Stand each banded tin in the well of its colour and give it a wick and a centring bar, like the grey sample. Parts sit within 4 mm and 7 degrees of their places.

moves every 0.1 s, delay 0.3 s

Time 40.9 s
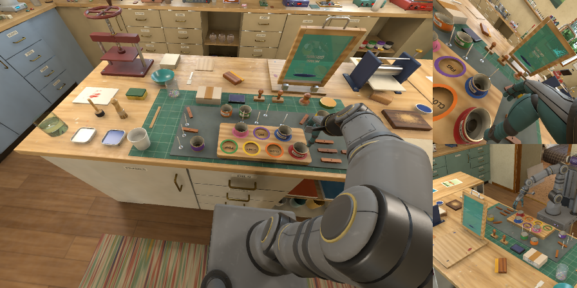C554 R586612343500600500525500597069t513498604i517579605m503580605e541543255 E506554

R545505550501504499500
R544507549501504499500
R543511547501503499500
R540514545501503500500
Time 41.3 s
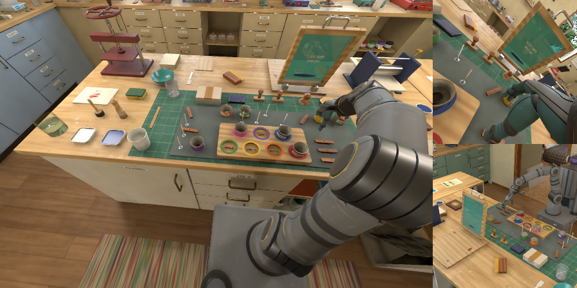C554 R601610359499600499529501596069t513498604i517580605m503580605e552545272 E506554

R535517538501503500500
R527519530
R517519519501502499500
R509517510
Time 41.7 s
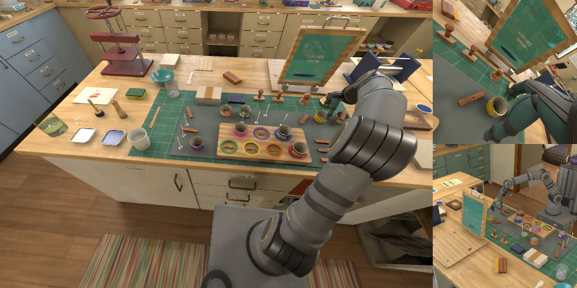C554 R615613376500600499533501594069t513498604i517580605m503580605e563555289 E506554

R503511504
hold
hold
R500500500
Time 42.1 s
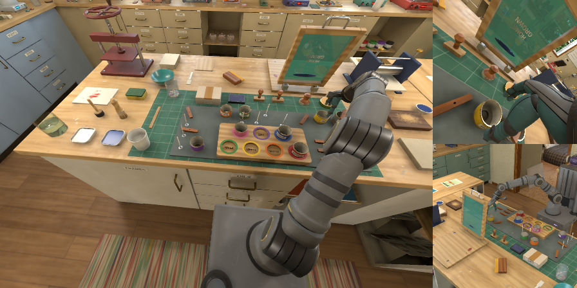C554 R623619384500600500535500594069t513498604i517580605m503580605e568563297 E506554

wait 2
R500504500
R500510500t500503500i500497500m500497500
R500517500t500505500i500495500m500495500
R500520500t500505500
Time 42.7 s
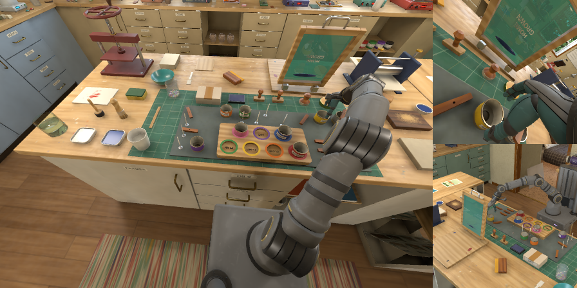C554 R623621384500600500535500594069t513498604i517580605m503580605e569564297 E506554

R500520500t500505500i500495500m500495500
R500518500t500505500i500495500m500495500
R500514499t500505500i501500500m501500500
R500508500t499505500m500502500
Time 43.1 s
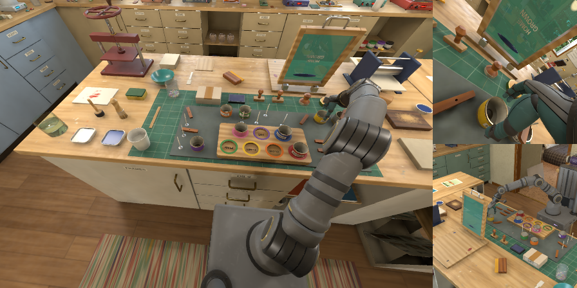C554 R623625384500600500535500594061t513502605i517575605m503576605e569564298 E506554

Rt500502500i500498500m500499500
Rt500503500i500495500m500497500
hold
Rt500504500m500497500
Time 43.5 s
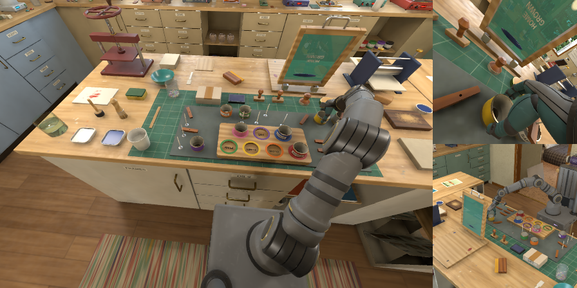C554 R623630384500600500535500594055t513507605i518574605m504574605e570565298 E506554

hold
R500499500
R500492499
R497483498
R487473494
R475468488
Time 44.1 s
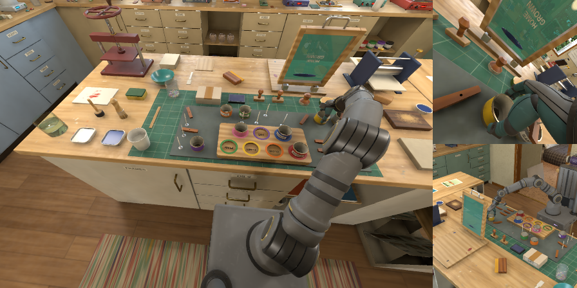C554 R623631384500600500535500594052t513507605i518572605m503572606e570565298 E506554

R461468482
R452472476499500499500
R446478474499500498500
R444483473498500498500
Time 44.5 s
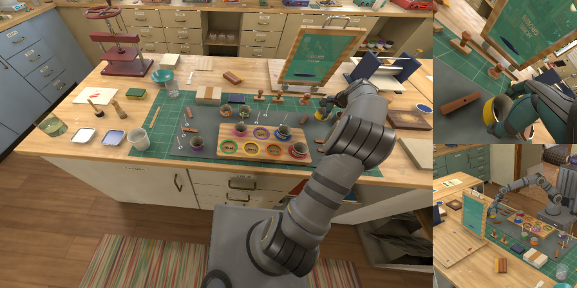C554 R618622381500600500535500594052t513507605i518572605m503572606e566561295 E506554

R443487472498500498500
R443489472498500498500
R442491472499500498500
R442492472499500498500
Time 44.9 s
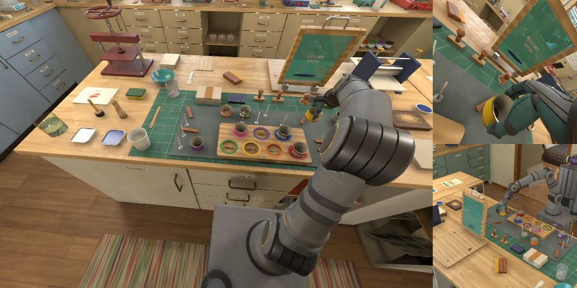C554 R600615373503600499535500594052t513507605i518572605m503572606e555550284 E506554

R442494472499500498500
R442496472498500498500
R442498472498500498500
R442500472498500498500
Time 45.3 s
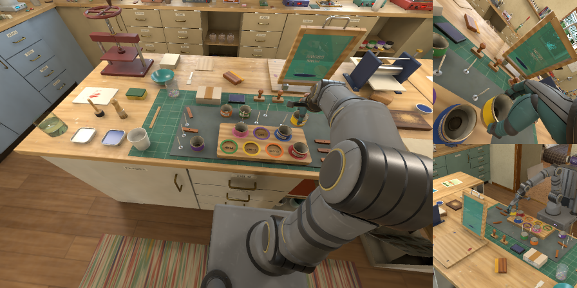C554 R580611363506600499535499593052t513507605i518572605m503572606e546544269 E506554

R443502472499500498500
R443505473499500498500
R445510474499500498500
R449515476
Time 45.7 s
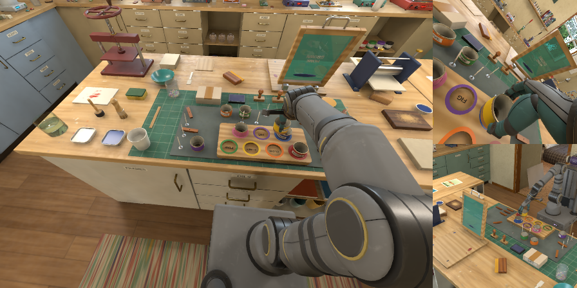C554 R559611353509600497535500594052t513507605i518572605m503572606e542543255 E506554

R460521481499500499500
R472525486
R485524493
R493520497499500501500
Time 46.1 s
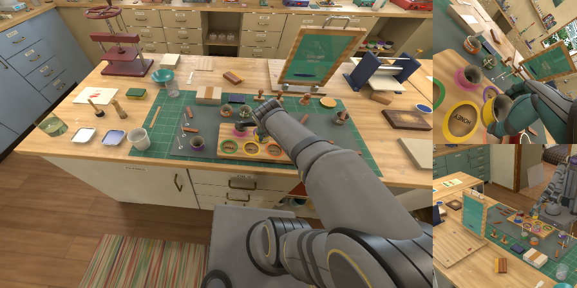C554 R541614344511599497535499594052t513507605i518572605m503572606e540544246 E506554

R498512499
hold
hold
hold
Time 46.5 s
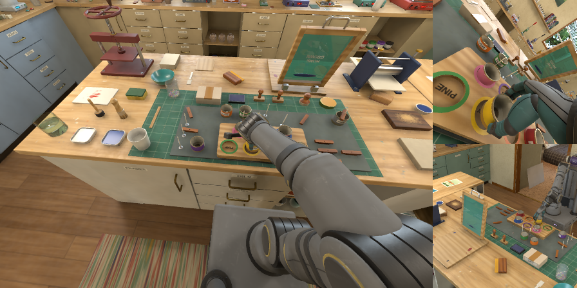C554 R535622341511599496535500594052t513507605i518572605m503572606e539544247 E506554

hold
hold
R501499502
R502499502
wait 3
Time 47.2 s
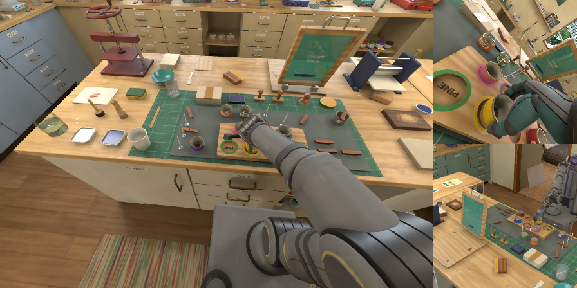C554 R535623341511599496535500594052t513507605i518572605m503572606e539544247 E506554

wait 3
R500502501
R500505501
R500506501
R500506501
R499505501
